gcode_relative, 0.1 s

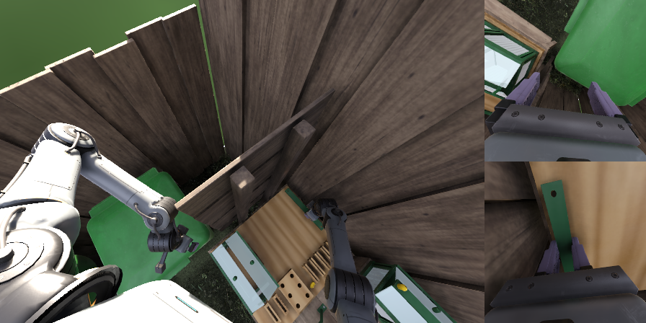R 498 -216 25, 0 0 -100, -93 38 0, 27. L 111 230 235, 0 0 -100, 0 100 0, 94. Base. Camera 212 28 1020, 35 19 -92, 48 -88 0

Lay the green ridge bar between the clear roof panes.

T1 G91 G1 X0.0 Y0.0 Z0.0 A0.0 B0.0 C0.0 S0.0
